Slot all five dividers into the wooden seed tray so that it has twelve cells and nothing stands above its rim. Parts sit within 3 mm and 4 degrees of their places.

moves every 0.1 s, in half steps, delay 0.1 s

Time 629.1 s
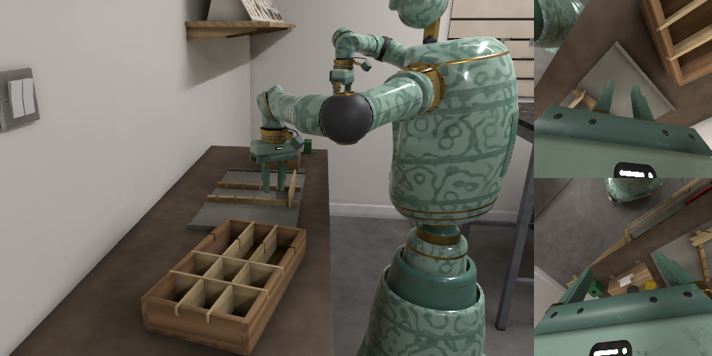C519 R565568628501600500455500411110e610521683 L505600510500600500409500460030e534540443

L534500603501534498500
L534500603501534498500
L533500605502536501500
L534498603502536501500
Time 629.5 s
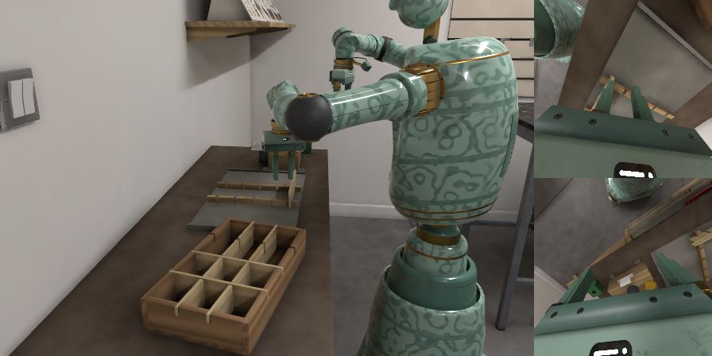C519 R565568628501600500455500411110e610521683 L511600533500600499401500485030e519543459

L535498601501536498500
L532502596501534498500
L521514568502522501500
L513522537502512501500
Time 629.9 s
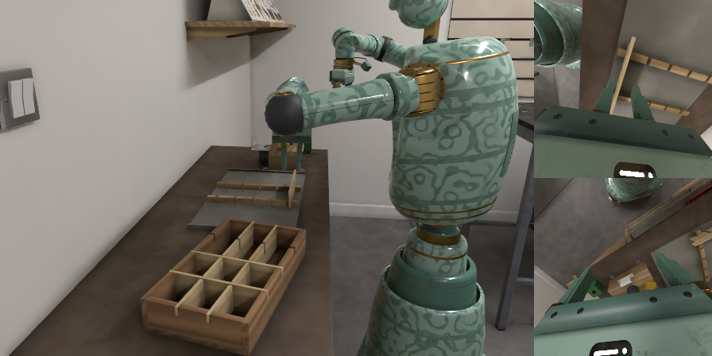C519 R565568628501600500455500411110e610521683 L518601554501600499401501511030e509545481

L505518514
L501508502
hold
L501500498
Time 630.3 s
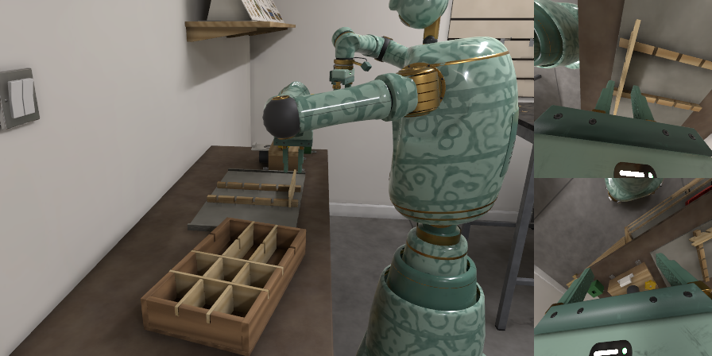C519 R565568628501600500455500411110e610521683 L519604558501600499401501514030e508548486

hold
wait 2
L500518500
L500538500
L501546498
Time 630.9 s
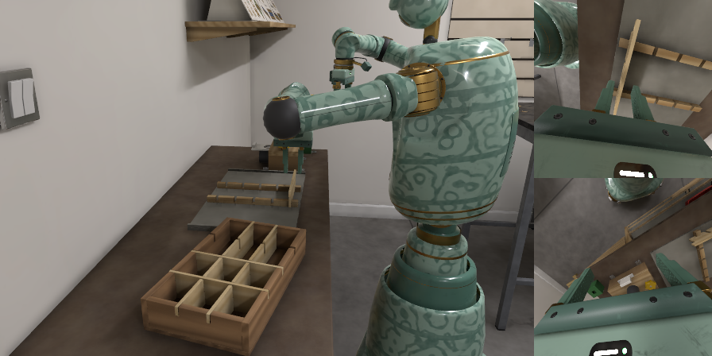C519 R565568628501600500455500411110e610521683 L519606557501600500401501514030e508549486

L501546498
L502542501
L502534501
L502518501
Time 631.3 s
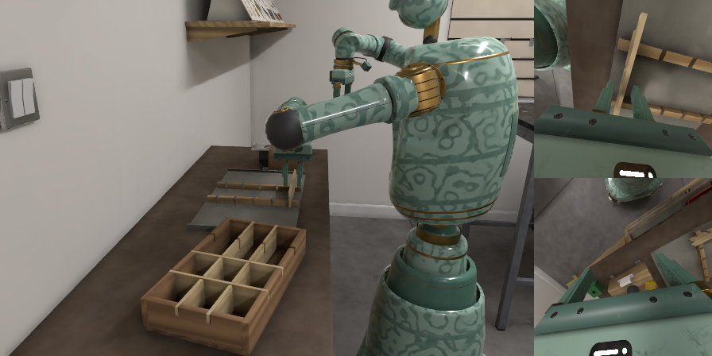C519 R565568628501600500455500411110e610521683 L519616557501600499401501514030e510556486

hold
L501500498
L501500498499500502470
hold
